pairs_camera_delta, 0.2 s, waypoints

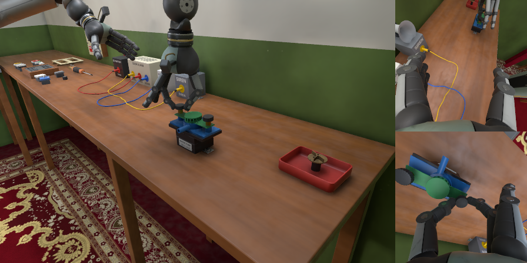R -45 -71 674, -4 89 46, -97 -14 20, 19, tips 0 -19 144, 23 85 143, 0 18 146, -23 78 145. L -276 -268 898, 66 72 -20, -56 31 -77, 126, tips 0 76 145, 23 -74 147, 0 -74 147, -23 -74 147. Base. Camera 335, -5 -90 -44

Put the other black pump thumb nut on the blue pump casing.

R: position x=+1 y=-2 z=+4 rotation rx=+2.3 ry=+23.4 rz=+11.6 grip=-14 thumb thumb_x=+0 thumb_y=+10 thumb_z=-3 index index_x=+0 index_y=+4 index_z=-2 middle middle_x=+0 middle_y=-20 middle_z=-9 ring ring_x=+0 ring_y=+0 ring_z=+0 | L: position x=+0 y=+0 z=+1 | base forward=+0 left=+0 turn_left=+0.0
